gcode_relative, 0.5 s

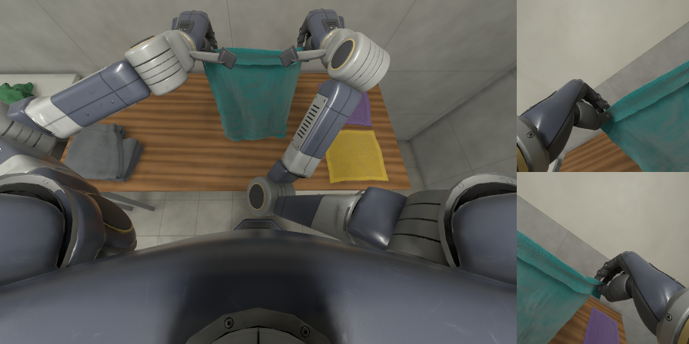R 557 -119 1278, 53 8 -85, 85 4 53, 1, tips 13 39 124, 26 54 125, 4 56 127, -13 50 123, -28 49 109. L 555 122 1276, 53 -8 -85, -85 5 -53, 1, tips 18 -37 125, 23 -54 127, 5 -53 125, -13 -47 122, -27 -49 109. Base. Head 0 69. Camera 90 1 1600, 36 0 -93, 0 -100 0

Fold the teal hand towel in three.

T1 G91 G1 X30.9 Y-0.3 Z-24.8 A0.0 B0.0 C0.0 S0.0
T2 G91 G1 X30.9 Y-0.4 Z-24.0 A0.0 B0.0 C0.0 S0.0
